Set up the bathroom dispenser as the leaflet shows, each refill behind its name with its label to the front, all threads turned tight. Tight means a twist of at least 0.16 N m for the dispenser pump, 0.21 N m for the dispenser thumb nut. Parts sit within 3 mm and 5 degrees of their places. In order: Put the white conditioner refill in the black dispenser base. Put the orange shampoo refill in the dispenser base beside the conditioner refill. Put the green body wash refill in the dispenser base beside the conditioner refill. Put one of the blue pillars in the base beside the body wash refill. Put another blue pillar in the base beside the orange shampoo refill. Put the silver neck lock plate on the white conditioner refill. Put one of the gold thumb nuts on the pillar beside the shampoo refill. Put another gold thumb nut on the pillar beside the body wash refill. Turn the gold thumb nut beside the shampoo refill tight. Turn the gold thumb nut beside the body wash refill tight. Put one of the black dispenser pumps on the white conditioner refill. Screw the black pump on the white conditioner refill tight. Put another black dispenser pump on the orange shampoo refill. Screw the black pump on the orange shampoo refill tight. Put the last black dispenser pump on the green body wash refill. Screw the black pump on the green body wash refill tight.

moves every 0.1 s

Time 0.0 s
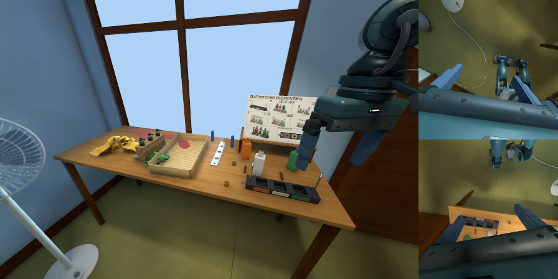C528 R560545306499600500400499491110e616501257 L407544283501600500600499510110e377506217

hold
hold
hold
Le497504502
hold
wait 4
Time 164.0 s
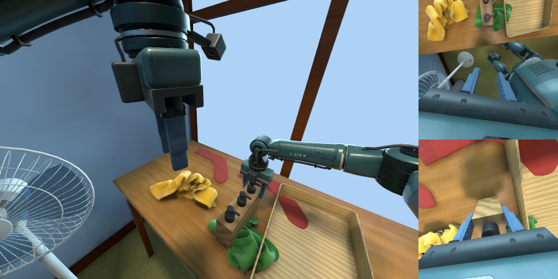C528 R545617354500600499574499432060e598547304 L488533293500600500549500413039e416503285

R484500522501502501500
R493500524501502500500
R505499525
R516500526
R520499524
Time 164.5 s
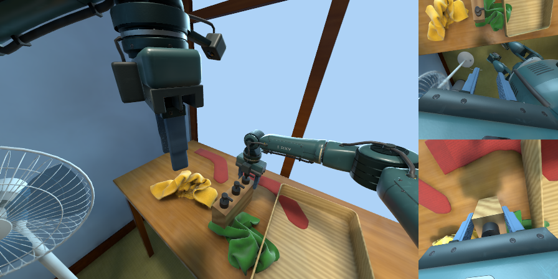C528 R545617366500600500572500431060e590549308 L488533293500600500549500413039e417503284

R521499523
R522499523500500500490
R521500522500500500490
R520500521501500500490
R516500517
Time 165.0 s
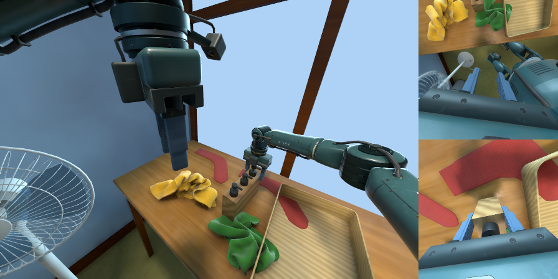C528 R555617377500600499572500431060e586550310 L488533293500600500549500413039e417503285

R511500512
R505500506
R502500502
hold
hold
R500500501500500501516
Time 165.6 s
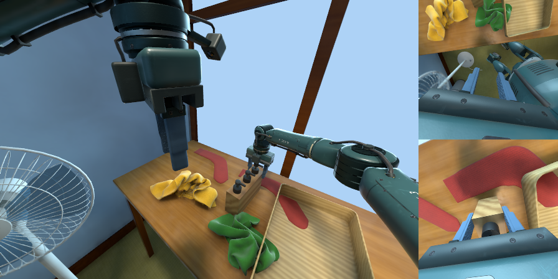C528 R558617380500600500572500431060e584550311 L488533293500600500549500413039e417503284

hold
R500500500
hold
hold
hold
R500486500
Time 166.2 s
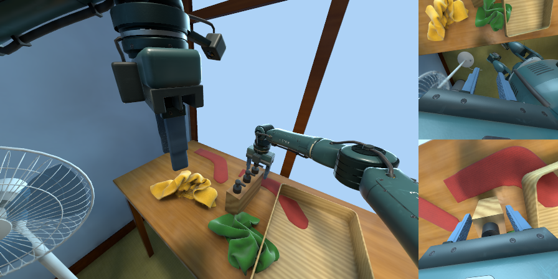C528 R558617380499600500572500431076e584551311 L488533293500600500549500413039e417503284

R500471500500499499483
R499461499500494499500
R498459497500488500500
R496460495500483500500
R493463491500481500500
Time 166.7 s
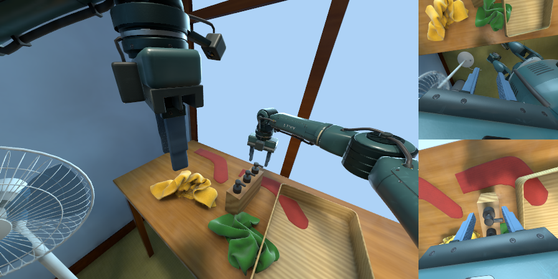C528 R558598379500600500582500443059e586542310 L488533293500600500549500413039e416503284

R487468486500481500500
R482473481500481500500
R478482476500480499500
R476490473500480499500e508490495
R474497472499480500500
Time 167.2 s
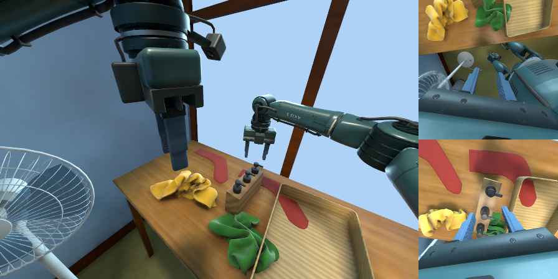C528 R547586369500600501597500476059e590535307 L488533293500600500549500413039e416503285

R474501472499481500500
R474504472499481500500
R473505472500481500500
R473507472500480500500
R475509474500481500500
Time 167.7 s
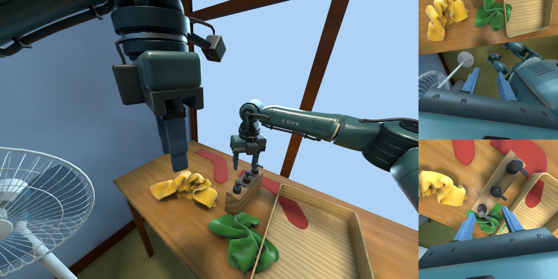C528 R533588354501600501599499512059e591536306 L488534293500600500549500413039e416503285

R484513483499487500500
R493515492499494501500
R498511498
hold
hold
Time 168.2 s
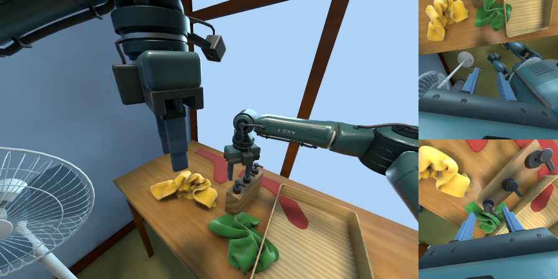C528 R528593349500600500597500524059e591538307 L488533293500600500549500413039e416503285

hold
R500511500500499499500
R500523500
R499532500
R500533500
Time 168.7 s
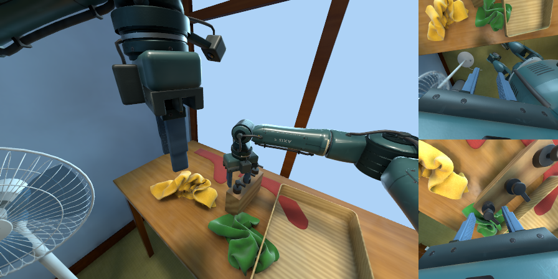C528 R528603349501600500597499525059e590542308 L488533293500600500549500413039e416503285

R500526500
R500516500
R500507500
R500502500
hold
R500500500500499500460
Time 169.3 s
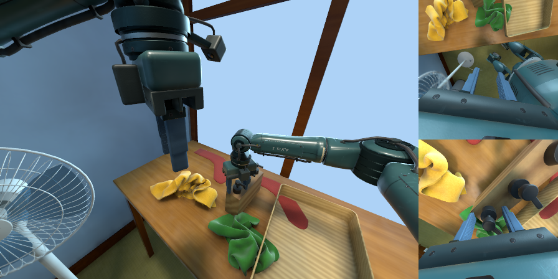C528 R528609349501600500597499525059e590545308 L488533293500600500549500413039e416503285

R500500500500499500460
R500500500500500500460
R500500500500500500460
R500500500500500500460
hold
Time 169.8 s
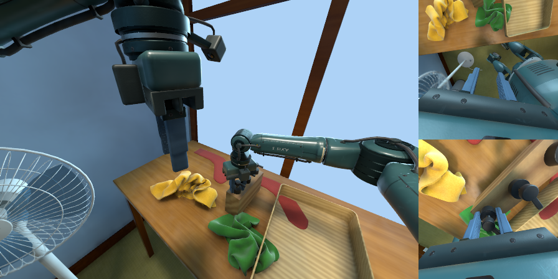C528 R528609349501600500597499526032e590545308 L488534293500600500549500413039e416503285

hold
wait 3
R500488500
R500475500
R500463500
R500458500e499478498
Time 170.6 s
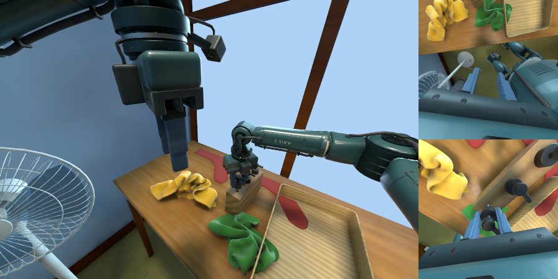C528 R528600349501600501597499526032e590541308 L488534293500600500549500413039e416503285

R501454500
R500453500
R500453500
R500456500
R500465499
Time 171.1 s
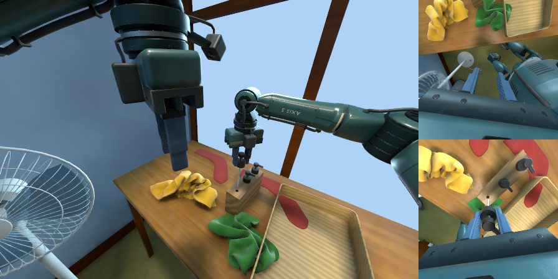C528 R528575349500600500597500526032e589530306 L488533293500600500549500413039e416503285

R500477500
R500489500
hold
hold
hold
B499499498
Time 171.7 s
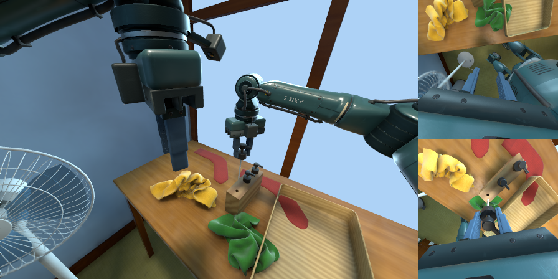C528 R528569349500600500597500526032e588527306 L488533293500600500549500413039e416503285

B498496492
B496492483
B494487473
B492483465
B490479457
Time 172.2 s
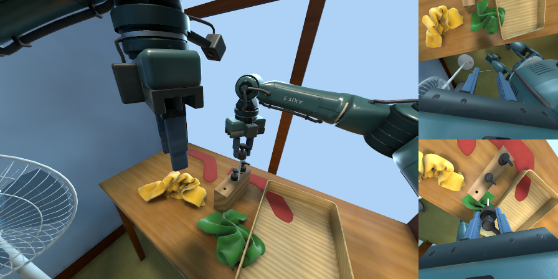C528 R528569349500600500597500526032e588527306 L488533293500600500549500413039e417503284

B488476449
B487473442
B485470436
B483468431
B482466427
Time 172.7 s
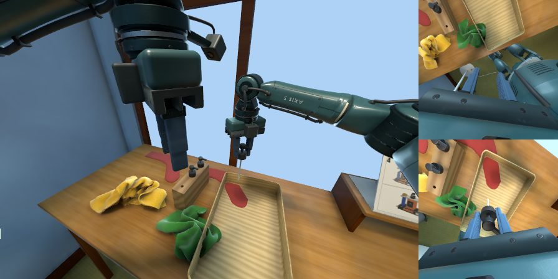C528 R528569349500600500597500526032e588527306 L488533293500600500549500413039e417503284

B482464423
B481463421
B480463420
B480463420
B480463420
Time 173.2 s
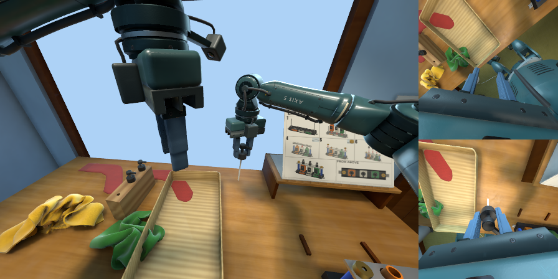C528 R528569349500600500597500526032e588527306 L488533293500600500549500413039e416503284

B481464422
B482466426
B483468430
B484470435
B486472441
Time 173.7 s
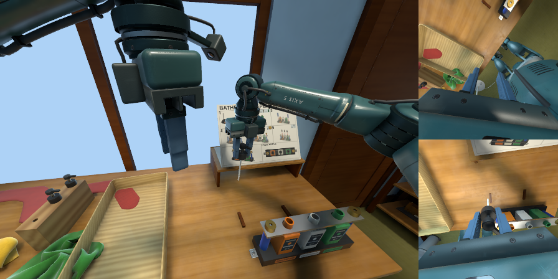C528 R528569349500600500597500526032e588527306 L488533293500600500549500413039e416503284

B488475447
B490479454
B492483463
B494486472
B496490481
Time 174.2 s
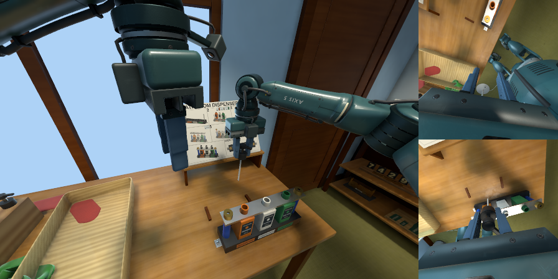C528 R528569349500600500597500526032e588527306 L488533293500600500549500413039e416503285

B498495489
hold
hold
hold
hold
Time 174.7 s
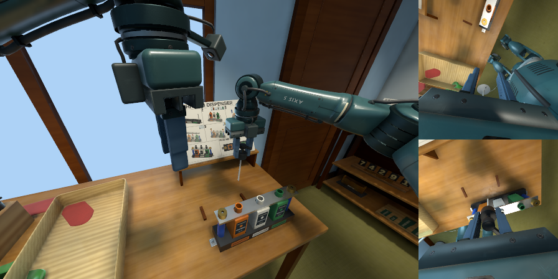C528 R528569349500600500597500526032e588527306 L488533293500600500549500413039e417503284

hold
hold
hold
R505499495500504500500 L489499501500495500519
R511499489500509500500 L477500502500490500500
R515498483500513500500 L465504503500485500500
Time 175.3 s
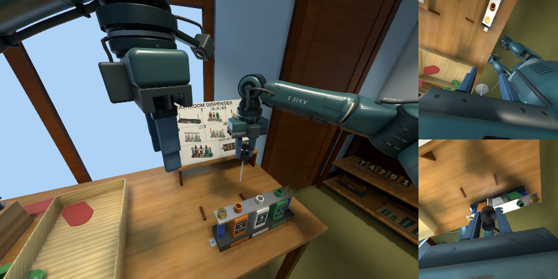C528 R531569347500600500598500520032e591527305 L483533294500600500555500416054e412503283

R518498480500516500500 L458509505500483500500e463510484
R520498479500517500500 L455511505500481500500e461512480
R520498479499517500500 L454511505500481500500e463514479
R520498479499517500500 L455512505499481500500e465516479
R519499481500516500500 L455512505499481500500e468516478
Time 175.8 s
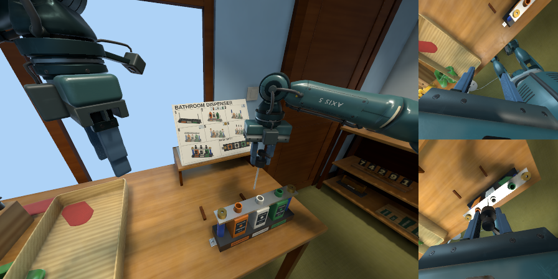C528 R541567336500600500599500489032e603527297 L460538297501600500580499439058e392511273

R513504487500511500500 L455512505500481501500e470512473
R506509493499505499500 L455512505500481501500e473510469
R501508498499502499500 L454512505500481500500e476513471
R500503500 L454512505500481500500e478518475
L455511505500481501500e480519477
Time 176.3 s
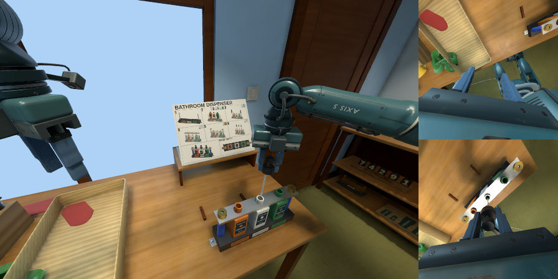C528 R544570332501600500598499478032e607529294 L436545300501600500596499471058e378518258

L455512505499481501500e483518477
L455512505499481500500e485518478
L454512505500481500500e487517478
L454512505500481501500
L455512505500481501500
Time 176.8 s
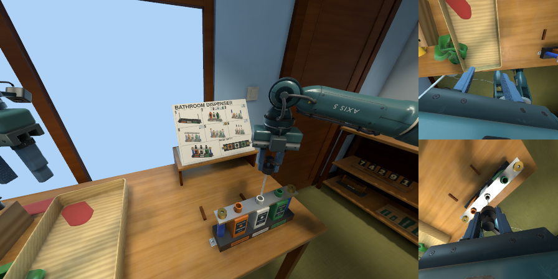C528 R544570332501600500598499478032e607529294 L411551303500600500600500506058e370528247

L455512505500481500500
L454512505500481500500
L454512505500481500500
L455512505500481501500
L455511505500481501500
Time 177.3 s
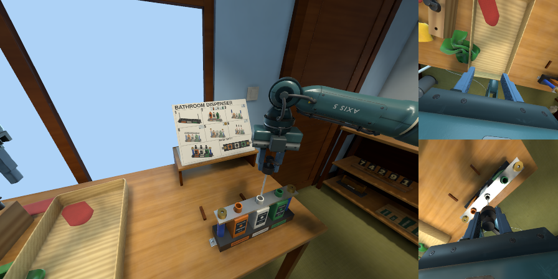C528 R544570332501600500598499478032e607529294 L387558305501600500592500540058e367535240

L455511505500481500500
L455512505500481500500
L455512505500481501500e499502497
L455512505500481501500e500499499
L455512505500481500500
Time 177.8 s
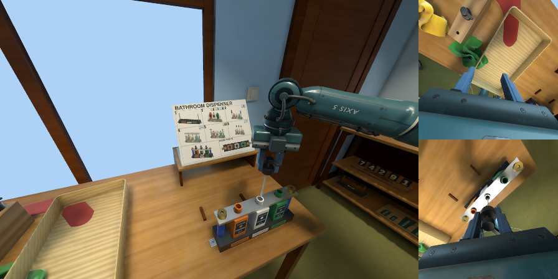C528 R544570332501600500598499478032e607529294 L363564308500600499572500570058e366538238

L455513506501481500500
L456515506500481501500
L457517506500481501500
L458519506500481501500
L460523506500481501500
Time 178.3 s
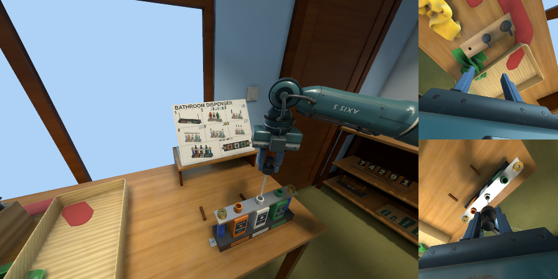C528 R544570332501600500598499478032e607529294 L339572311501600499543500590058e367537243

L463528505501481501500
L470534505501481500500
L478537504500483500500
L489532503500488501500
L497524502501490501500
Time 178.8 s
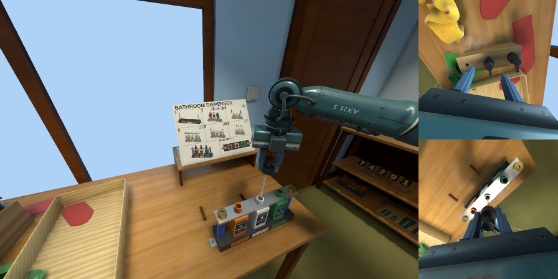C528 R544570332501600500598499478032e607529294 L325590312500600499513501599058e369541251

L500512501501477500500
L500504501500460500500
L500500501499451500500
L500500501499449499500
L500500500500448499500
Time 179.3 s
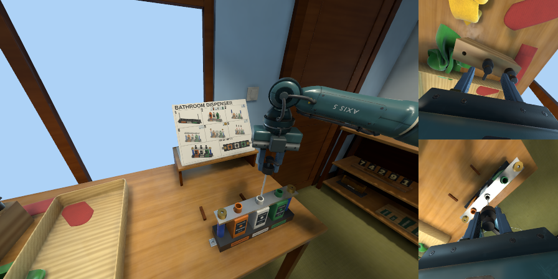C528 R544570332501600500598499478032e607529294 L325593313500600500447500585058e369542251

L500500500500448500500
L500500500500448500500
L500500500500448499500
L500500500499448499500e501497502
L500500500499448499500
